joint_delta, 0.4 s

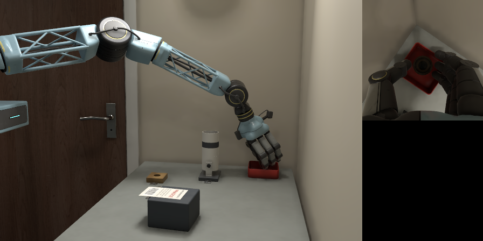R joints -43 75 -35 52 52 37 65, 960 489 901, 40 22 -89, 47 -88 0, 58, tips 0 -40 176, 30 37 178, 0 41 178, -30 37 178. Torso joints 597. Camera 858 -1001 1272, -14 98 -15, 99 14 0

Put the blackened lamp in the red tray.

R500498499500499501501502t500497500i500503500m500500500r500503500
